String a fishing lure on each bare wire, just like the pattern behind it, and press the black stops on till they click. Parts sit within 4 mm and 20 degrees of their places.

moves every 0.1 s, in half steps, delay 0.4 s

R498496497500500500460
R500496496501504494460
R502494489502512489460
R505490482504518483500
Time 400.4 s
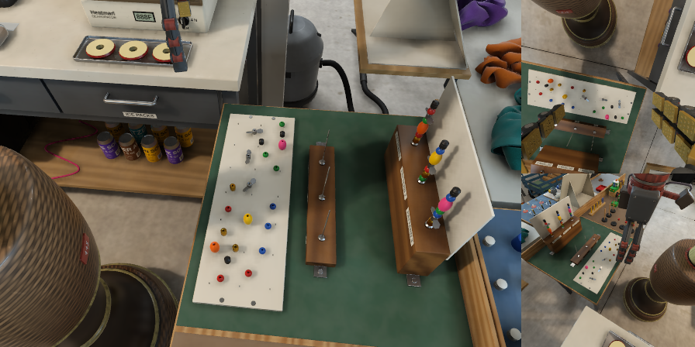C556 R471591375500600500482500598132e390476326

R509488477502520480462
R511490476502520480500
R512494478500520481500
R512498481500518481500
R506502487498516482500
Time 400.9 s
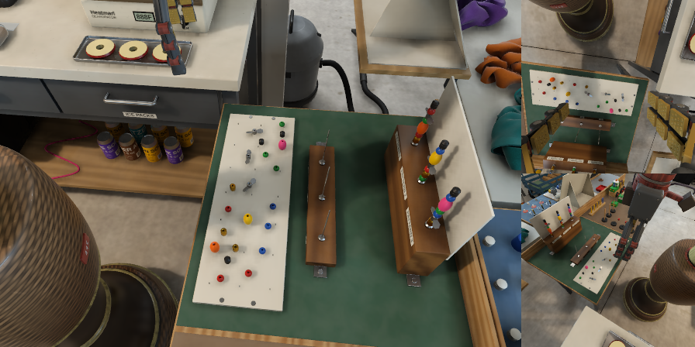C556 R472590373508600501492500600118e386475324

R500500493500512488500
R498498497
hold
hold
hold
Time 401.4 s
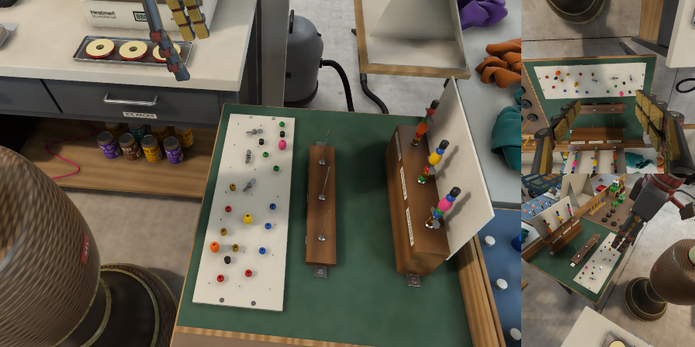C556 R475590368525597498509500600091e380475320

hold
hold
R496494493
hold
hold
hold
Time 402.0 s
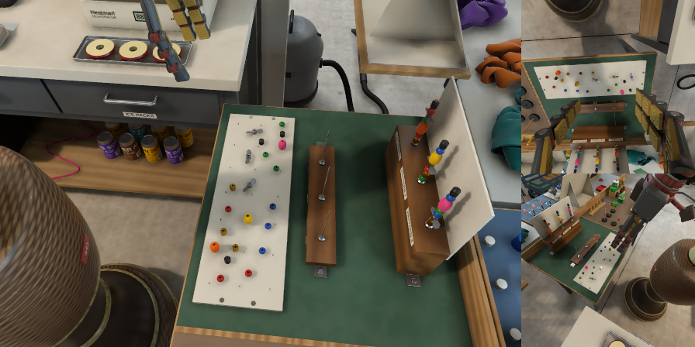C556 R475590368525597498510500600091e379475320

R504510491499498503460
R509528485500496504460
R517548478502494506460
R521562473501492509500
R523574469501492509460
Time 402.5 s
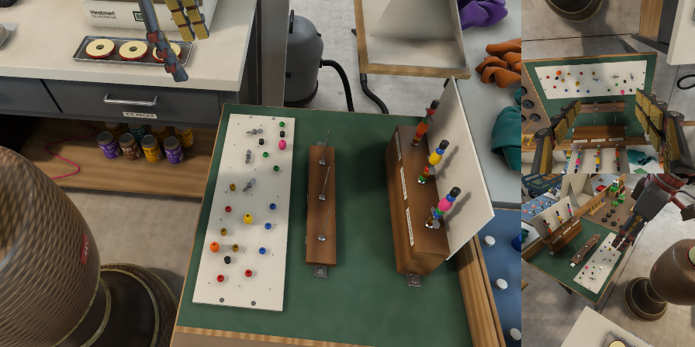C556 R475590368525597498510500600091e379475319

R525582468501494509460
R523588469498494508460
R521588470498494508460
R519590474501492509466
R517590475501492509500
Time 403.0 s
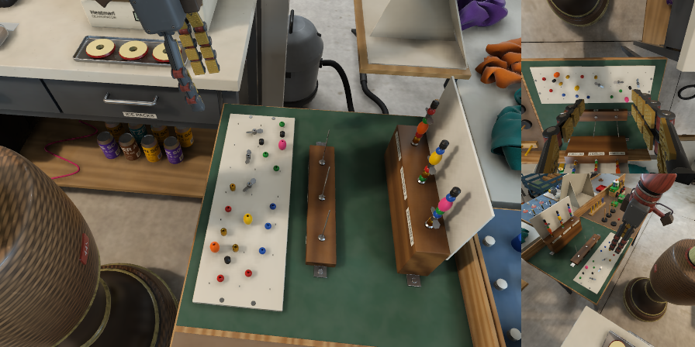C556 R480604363518598500504500600074e390477324

R516592476500494507500
R514588481500494507500
R509578485500492507500
R507562489500492507500
R502542492500494507500
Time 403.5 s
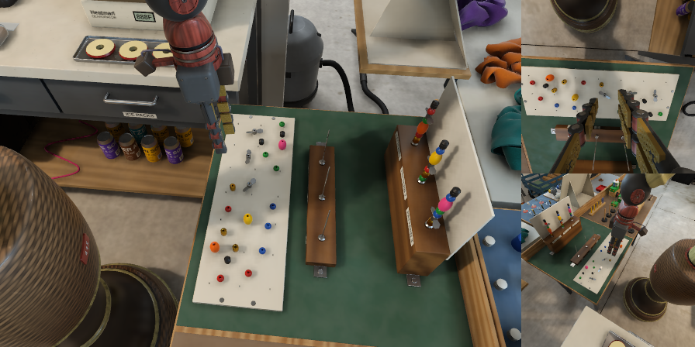C556 R486629356509600500498500600029e411485329

R501526494499496506500
R501512497
hold
hold
R496496498
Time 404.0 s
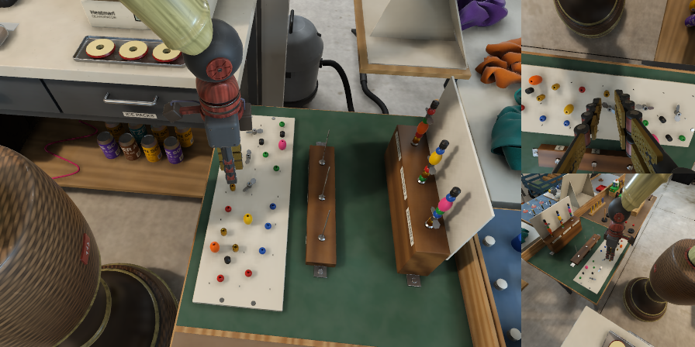C556 R489648352501600500492500600022e428495333

R498498497
R497500495
R495504492
R493512493
R495520496
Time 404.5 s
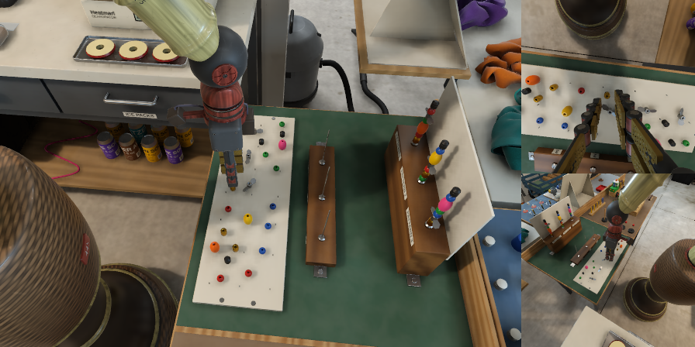C556 R489650352500600500491500600022e430497333

R499526498
R500526500
R499522498
R498514497
R498506497
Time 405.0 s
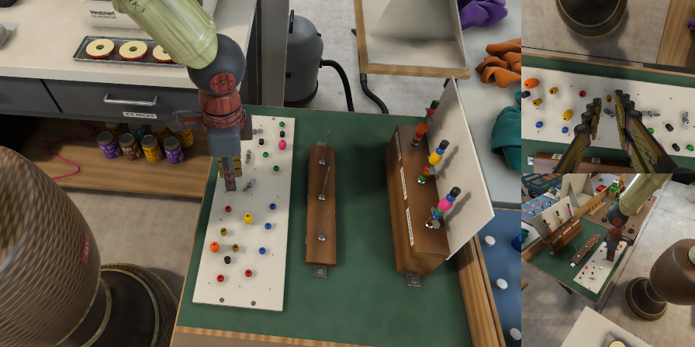C556 R489653351500600500491500600022e431498333

hold
hold
R499496498500500500486
hold
hold
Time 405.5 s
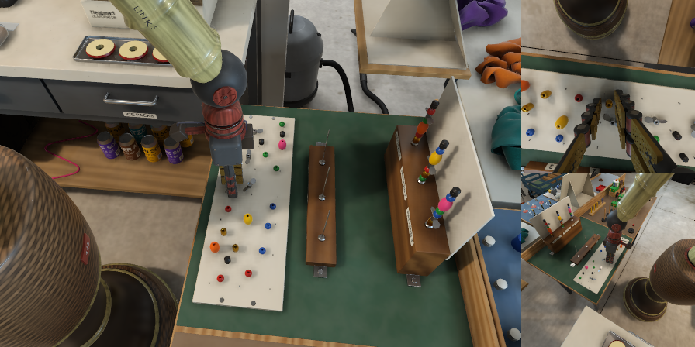C556 R489659351500600500491500600022e435501334

hold
hold
hold
hold
hold
R499494498
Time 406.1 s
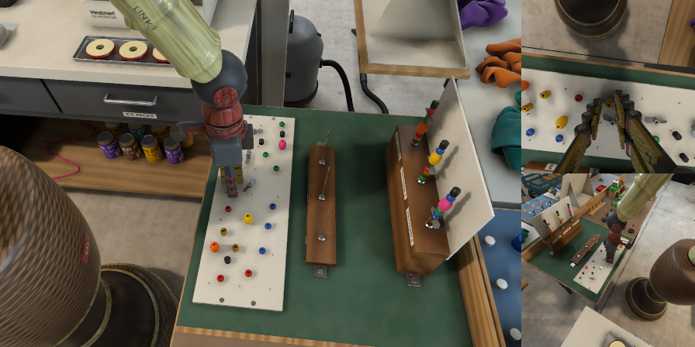C556 R489659351500600500491500600019e435501334

R499482498
R499466498
R507444500502504499500
R519428504502506499500
R541420512500506500500
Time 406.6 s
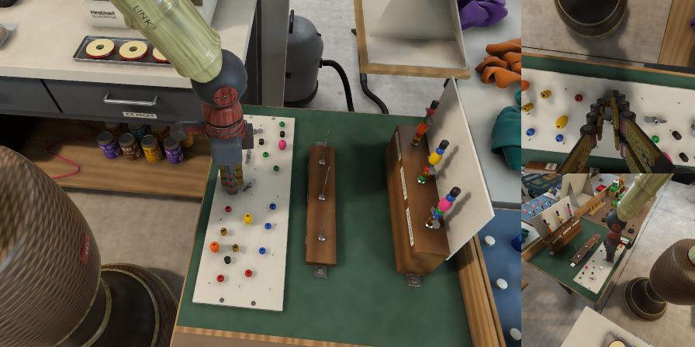C556 R489659351500600500491500600010e435501334

R558424517498506501500
R574432524500508500500
R581440527500508500500
R585448526500508500500
R588456527500508500500
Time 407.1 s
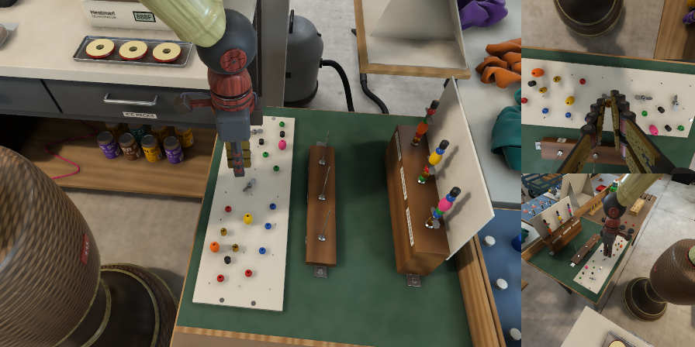C556 R495642353500600500495500600010e428495332

R588464527502508499500
R589470529502506499500
R579480523502506499500
R564490519502506499500
R544494513501506497500
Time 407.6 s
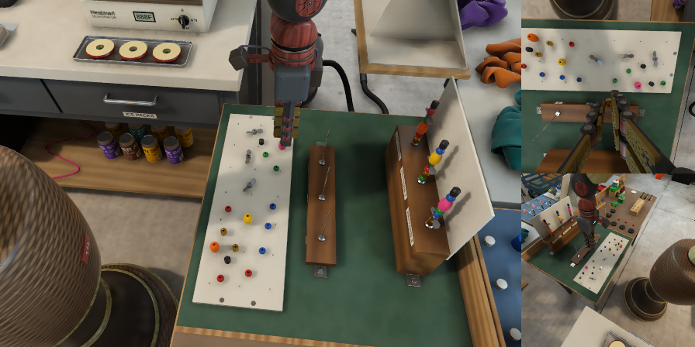C556 R518629361500600500502500600010e435498335

R527496509499506498500
R512496504
hold
hold
R498506497502500499500
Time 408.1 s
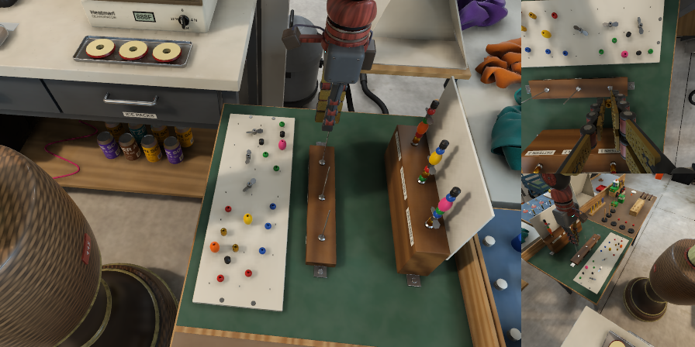C556 R536626367499600500508500600010e446507338

R499514498
R499518498
R499516498
R499518498
R498524497
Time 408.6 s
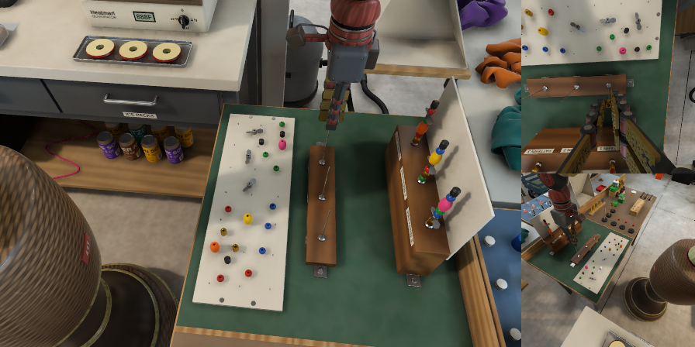C556 R537627368500600500509500600010e448508339

R498538497
R498552497
R497558499
R499556498
R498554497
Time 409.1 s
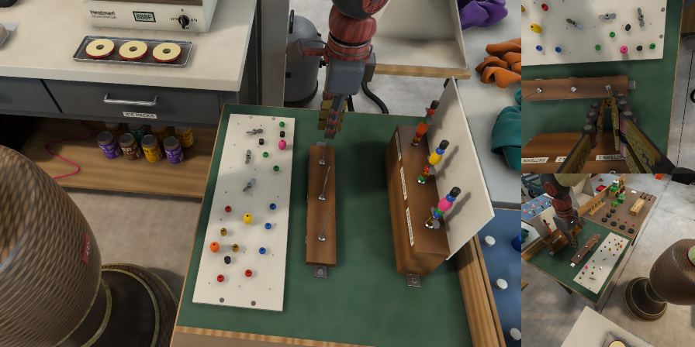C556 R537634368500600500509500600010e450511339

R496552498
R497540499
R497526499
R499510498
hold
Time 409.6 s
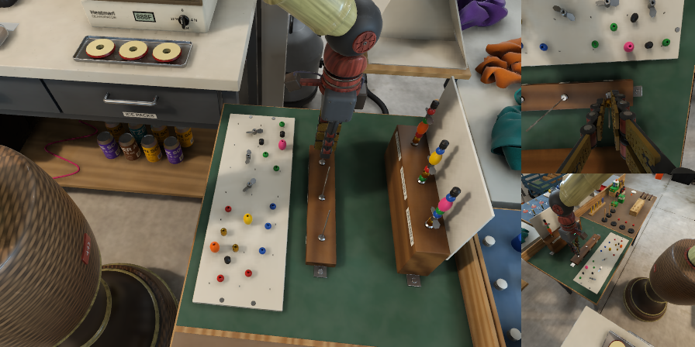C556 R537650368500600500509500600010e455518341

R498496497
hold
R498496497500500500512
hold
R499496498
hold
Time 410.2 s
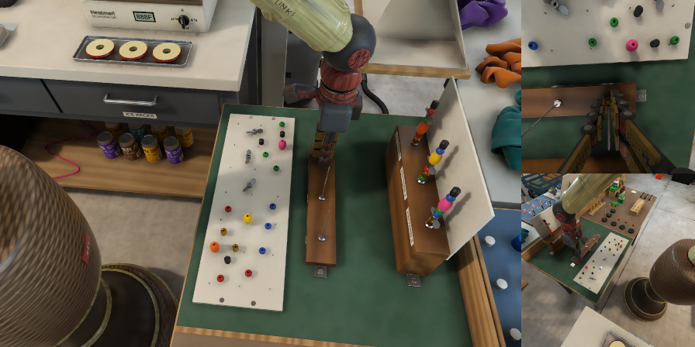C556 R537655368500600500509500600010e457521342

hold
hold
R496494498
R489488498
R480478498
R462470500
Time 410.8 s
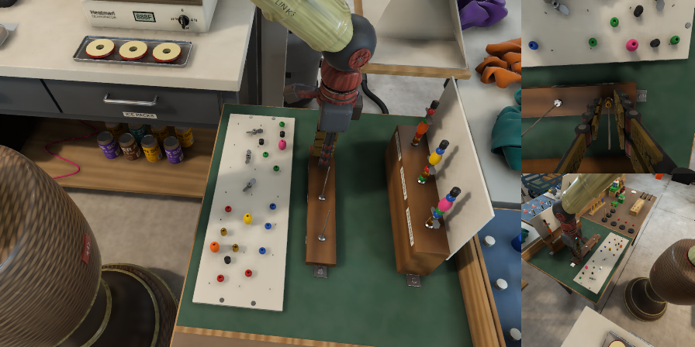C556 R537655368500600500509500600022e457522342

R448470497
R439476470
R438486440
R439492418
R439494408
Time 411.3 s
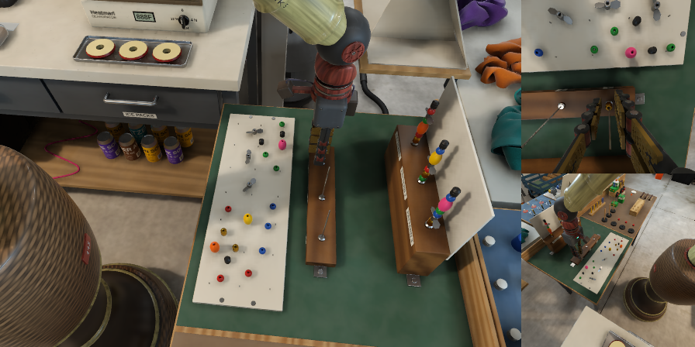C556 R533652368500600500509500600022e453517342

R440494405
R441496407
R441498407
R441498407
R443498406
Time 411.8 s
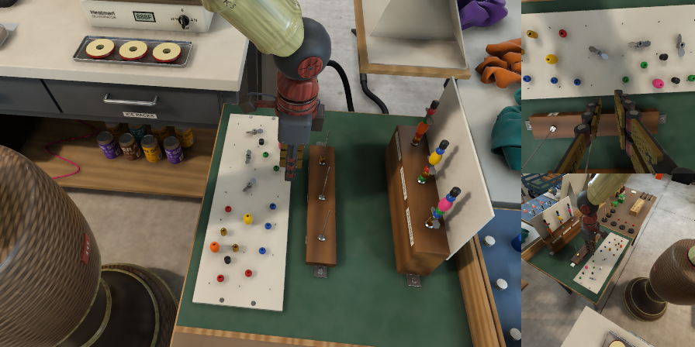C556 R517649353500600501509499600022e443506333

R443498406
R443500406
R444502408
R451502420
R462502436
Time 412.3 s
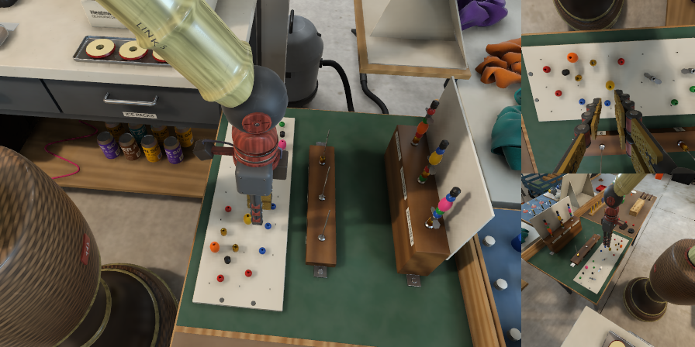C556 R502649328500600501509499600022e434498321

R472502456
R482500471
R489498486
hold
hold
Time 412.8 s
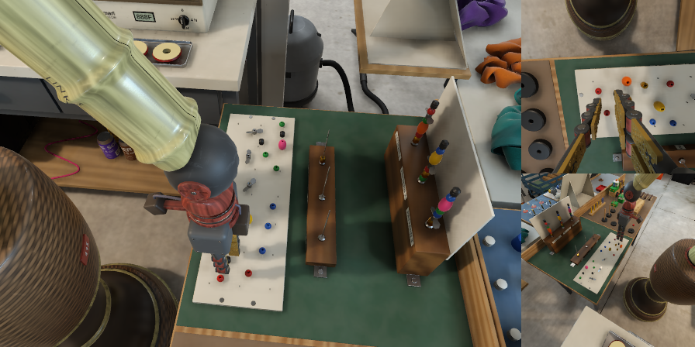C556 R488650306500600501509499600022e428495310

hold
hold
hold
hold
R499498503
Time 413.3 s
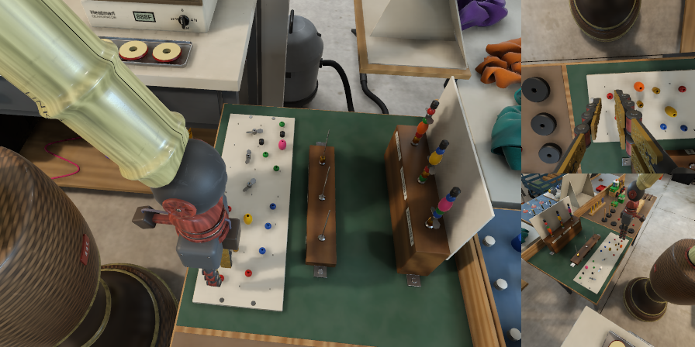C556 R486650302500600500509500600022e427494309

hold
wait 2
R497512499
R498526501e532516498
R500534500
R500530500
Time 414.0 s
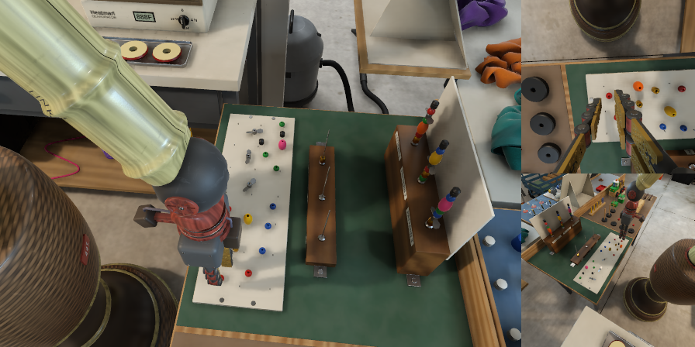C556 R486650303500600500509500600022e427494309

R496524500
R497514499
R497506499
hold
hold
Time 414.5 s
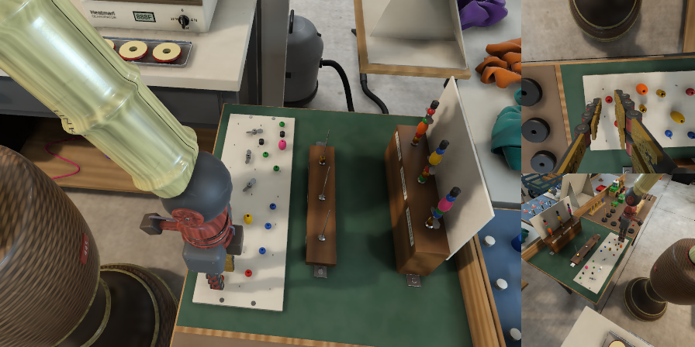C556 R486657303499600500509500600022e433498308

R500496500500500500487
hold
hold
hold
hold
hold
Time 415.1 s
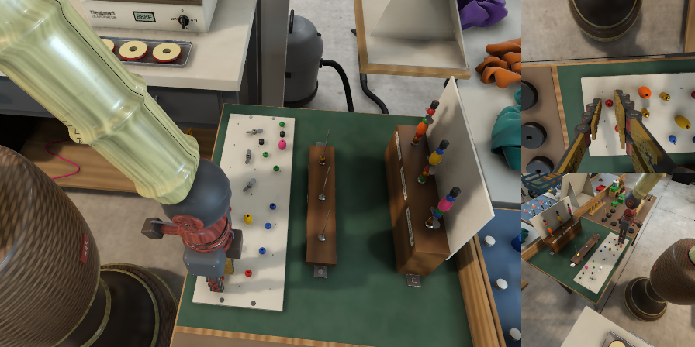C556 R486659303500600500509500600022e434499308

R498496501
R498482501
R499466503
R508444512
R517430527
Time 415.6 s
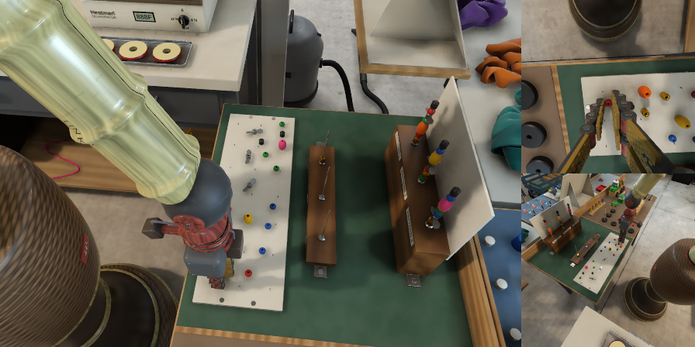C556 R486659303500600500509500600011e434499308

R534426547
R549432566
R560442576
R562452579
R560458580
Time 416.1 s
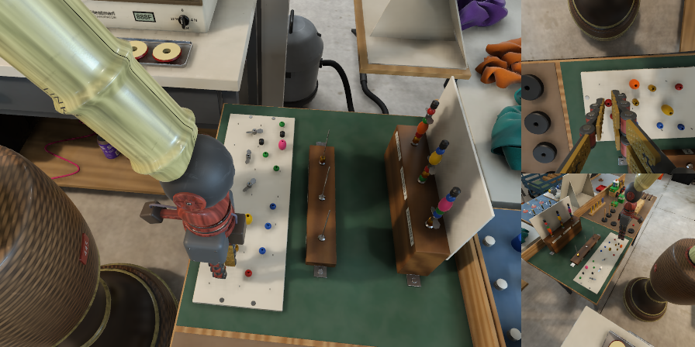C556 R488651305500600500509500600011e428494310

R561462582
R564466582
R565470584
R565474584
R565478584
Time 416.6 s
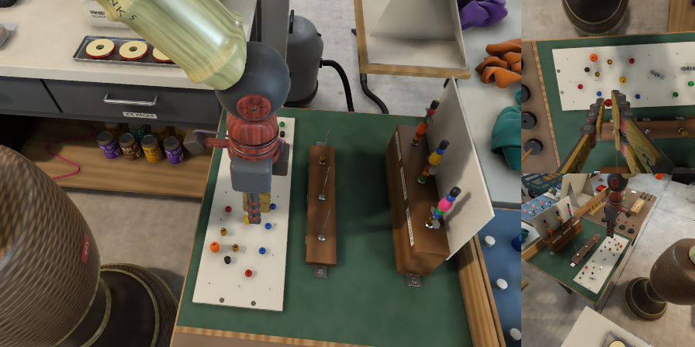C556 R504635325499600499509501600011e429492319

R565482584
R564484582
R555490572
R544494555
R531498537
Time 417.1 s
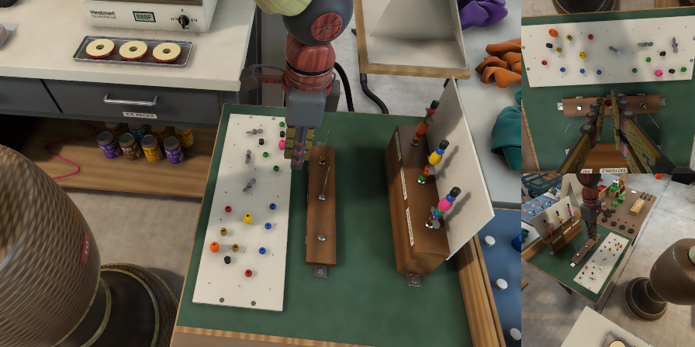C556 R522628348499600499509501600011e438498330

R519496523
R508496512
hold
hold
hold
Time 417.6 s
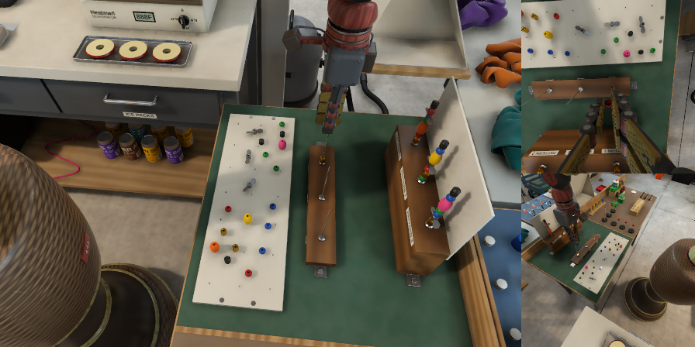C556 R536626366499600499509501600011e447507338

hold
hold
R500498496
R498498494
hold
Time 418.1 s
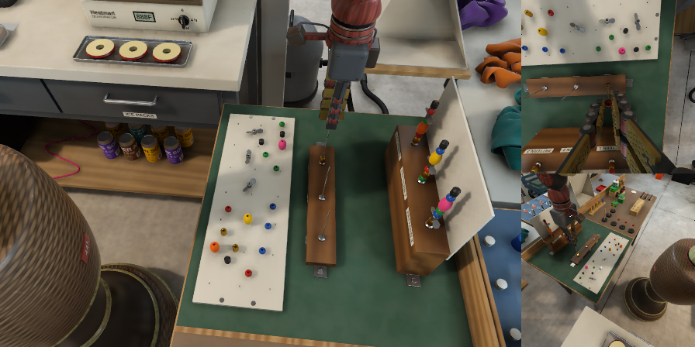C556 R537626368500600500509500600011e448508339

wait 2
R497504499
R497512499
R497516499
R499516498
R499520498
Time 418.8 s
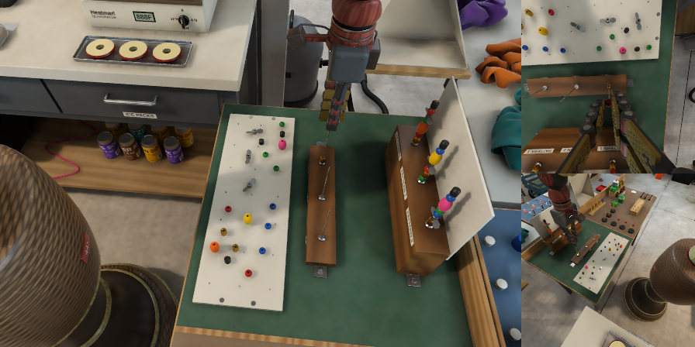C556 R537626367500600500509500600011e448508339

R498528497
R498542497
R499556498
R499564498
R499562498
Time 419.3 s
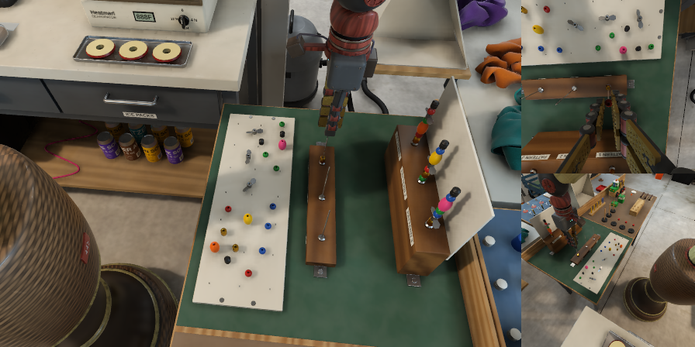C556 R537631368499600500509500600011e450510340

R496548498
R496528498
R496510498
hold
hold
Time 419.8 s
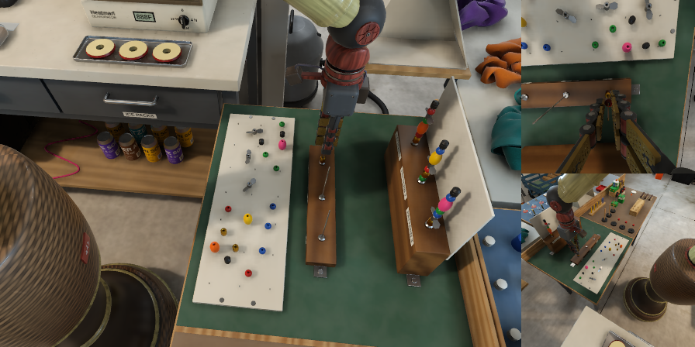C556 R537647368499600500509500600011e455517341

hold
R499498498500500500511
hold
R498496497
hold
hold
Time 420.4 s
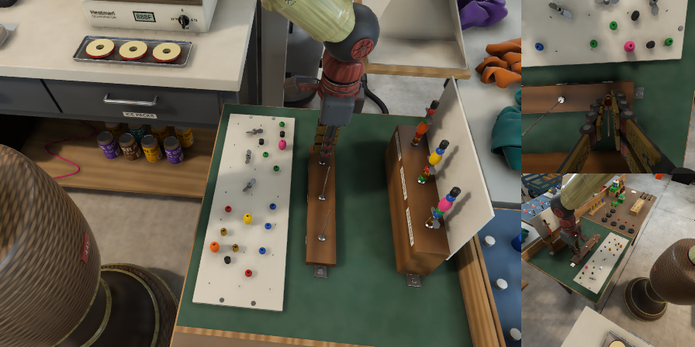C556 R537651368500600500509500600011e456519342

hold
hold
R490494499
R478492500
R462488500
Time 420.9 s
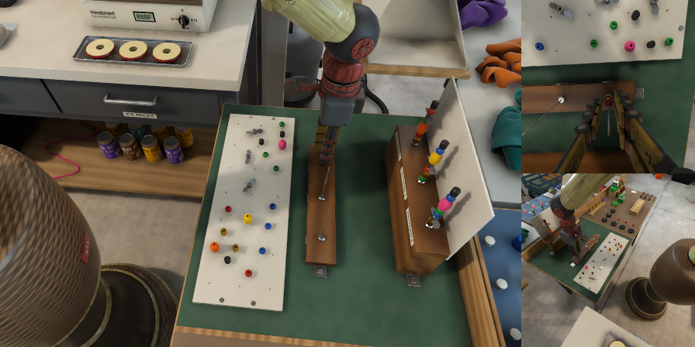C556 R537651368500600500509500600022e456519342

R448486497502500499505
R436486474
R428488446500502500500
R424492425500504500500
R423494416500504500500
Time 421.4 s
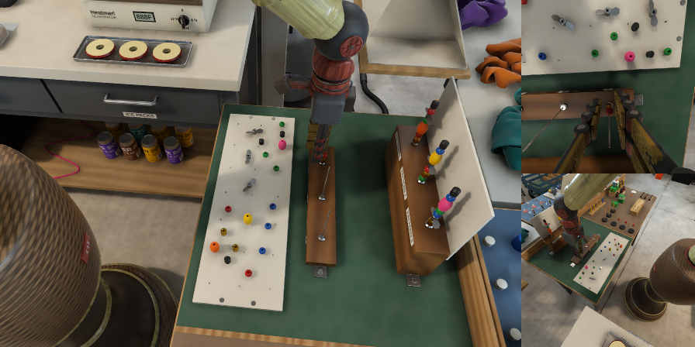C556 R532650368500600500509500600022e453516342

R425496415498504501500
R426496414
R426498414499504503500
R428498413
R425500412498504501500
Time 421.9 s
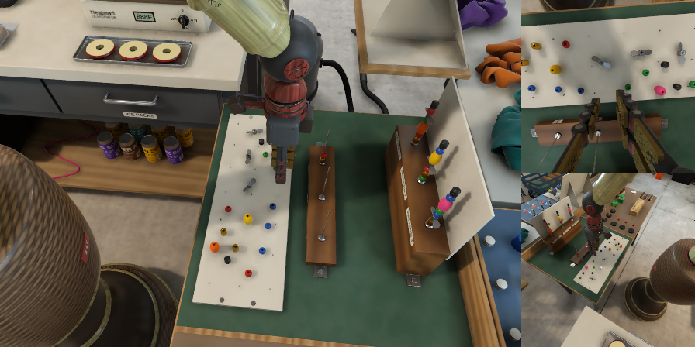C556 R512648352501600501511499599027e442504334

R429500415498504501500
R437502426
R451502441498502501500
R464502459498504501500
R476500473
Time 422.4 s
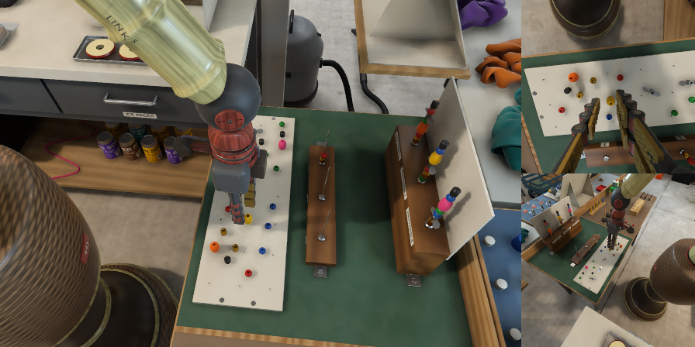C556 R493649329501600501515499599027e431496322

R489498486
hold
hold
hold
hold
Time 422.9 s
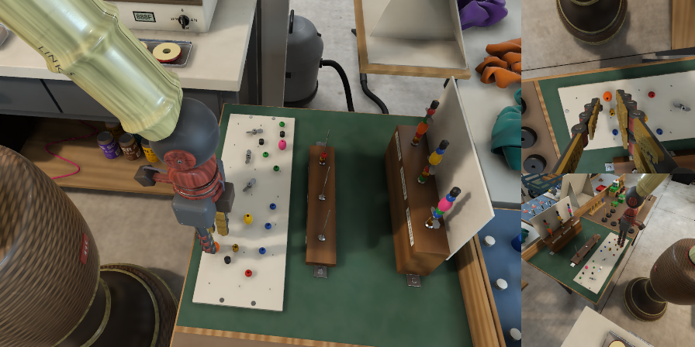C556 R483650317500600501517499599027e425493316

hold
hold
R498496501
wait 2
R499498498
R499500498
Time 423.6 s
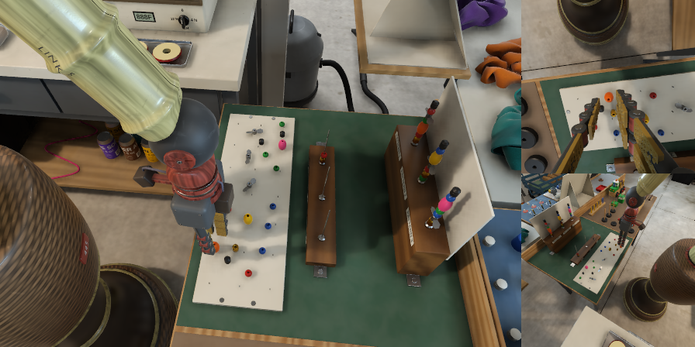C556 R482650317500600500517500599027e425493316

R499510498
R499522498
R496528498
R497526499
R499520498
R499514498
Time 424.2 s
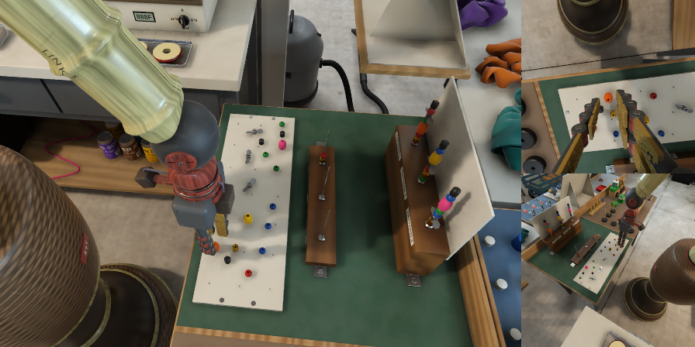C556 R483652317500600500517500599027e426493316

hold
hold
R497496499500500500486
R497498499
hold
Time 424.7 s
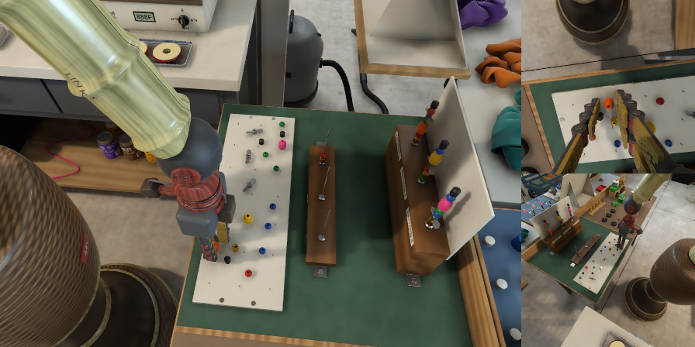C556 R483658317500600500517500599027e430497316

hold
hold
hold
hold
hold
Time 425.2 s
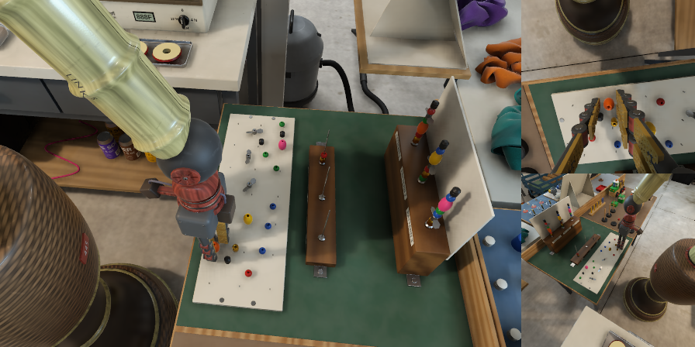C556 R482658317500600500517500599025e431497316

R499494498500500500497
R499482498
R500466500
R508446509
R517432520500498500500
R536428534
R552432548500498500500
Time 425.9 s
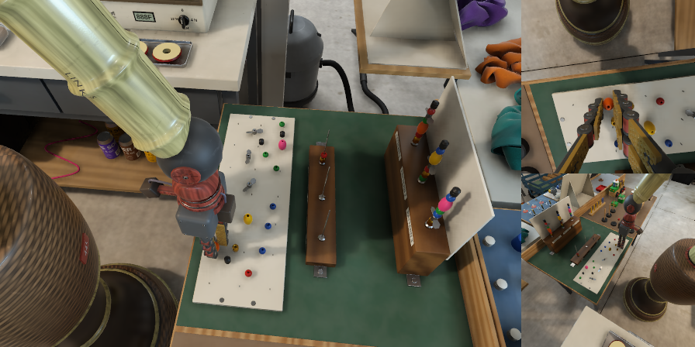C556 R483657317500600500517500599016e430497316

R561444558500496500500
R565452561
R567456561502498499500
R569460563503498501500
R570466565502496499500
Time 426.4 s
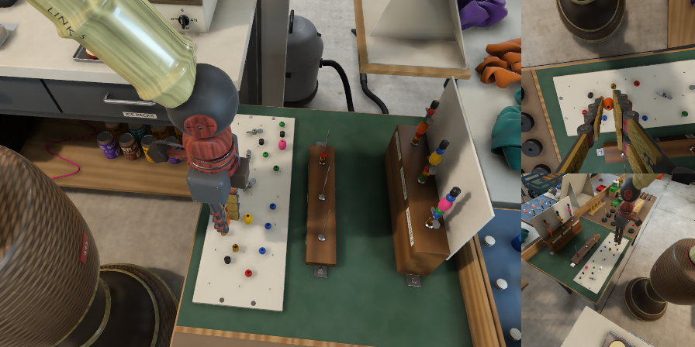C556 R490641324500600500516500599016e423491319

R570470565
R570474565502498499500
R571476566502498499500
R572480565502496499500
R571484564
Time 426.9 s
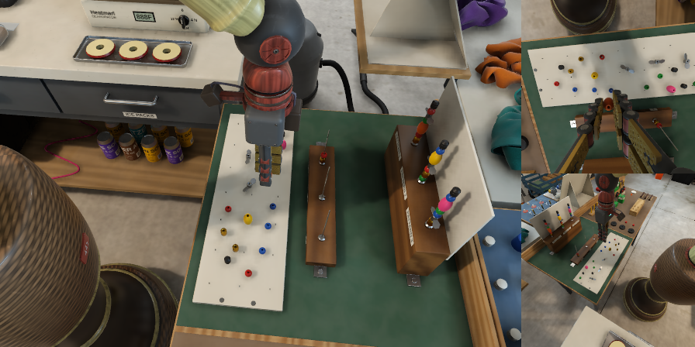C556 R509630341500600500513500599016e430493326

R561490556502498499500
R548494545502498499500
R531496530501498497500
R519498519501498497500
R508496509
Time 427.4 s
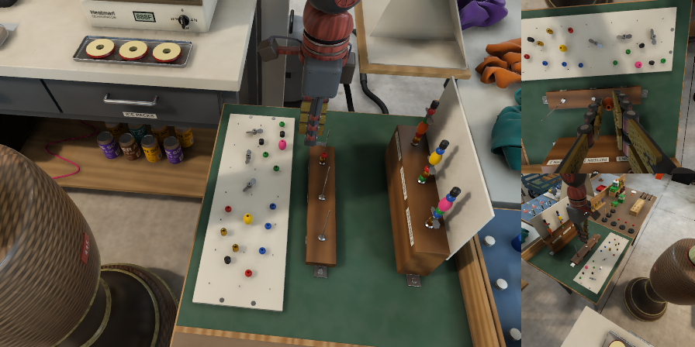C556 R528625360500600500510500599016e441501335

R503496501
hold
hold
hold
hold
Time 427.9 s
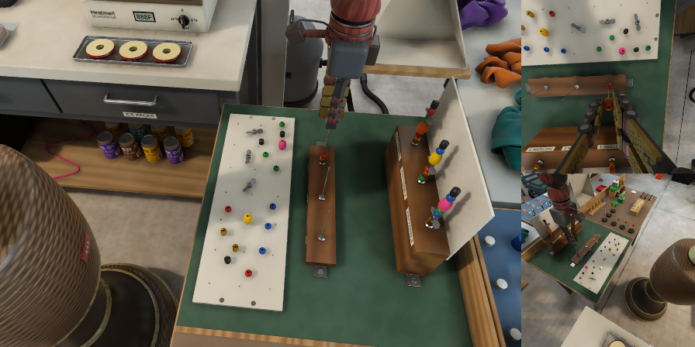C556 R537625368500600500509500600016e447507339

R498496497
hold
hold
R498496497
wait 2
R499504498
R499512498
R499516498
R499516498
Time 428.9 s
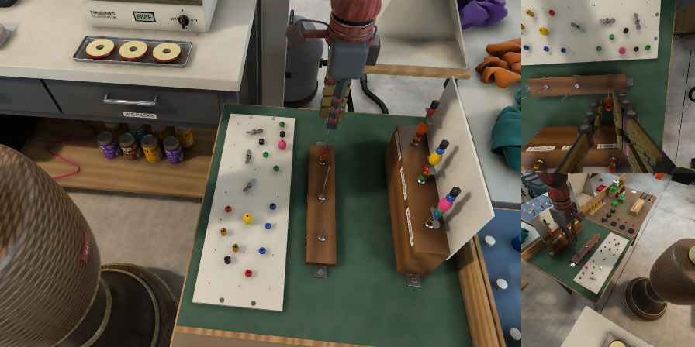C556 R537625368500600500509500600016e447507339

R496520498
R496526498
R498538497
R498548497
R498554497
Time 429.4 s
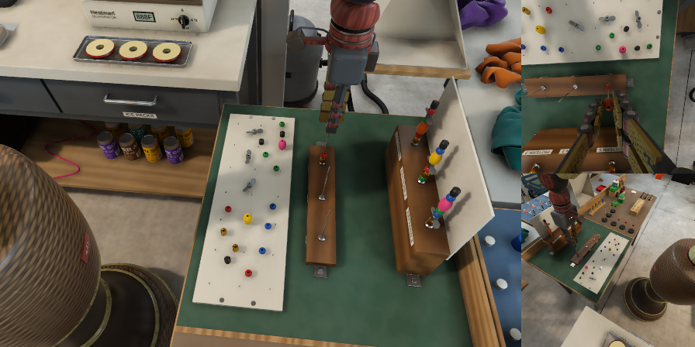C556 R537628368500600500509500600016e448509339

R499552498
R496540498
R496524498
R496508498
hold
